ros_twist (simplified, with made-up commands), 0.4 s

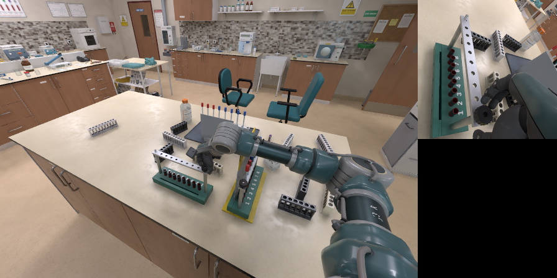R 545 -260 188, -1 0 -100, 100 1 -1, 40, tips 14 19 124, 24 74 125, 6 74 125, -10 41 59, -22 40 54. Base. Head -29 35. Camera 129 -48 657, 71 -39 -58, -48 -88 0

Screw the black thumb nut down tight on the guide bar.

twist: {linear: {x: 0.006, y: 0.004, z: 0.000}, angular: {x: -0.01, y: -0.01, z: 1.66}}
gripper: {position: 0.041}
thumb: {thumb_x: 0.001, thumb_y: 0.002, thumb_z: 0.000}
index: {index_x: 0.000, index_y: 0.000, index_z: 0.000}
middle: {middle_x: 0.000, middle_y: 0.000, middle_z: 0.000}
ring: {ring_x: 0.000, ring_y: -0.002, ring_z: 0.012}
little: {little_x: 0.001, little_y: -0.002, little_z: 0.010}
cmd_vel: {linear: {x: 0.000, y: 0.000}, angular: {z: 0.000}}
head: {pan: 0.00, tilt: 0.00}
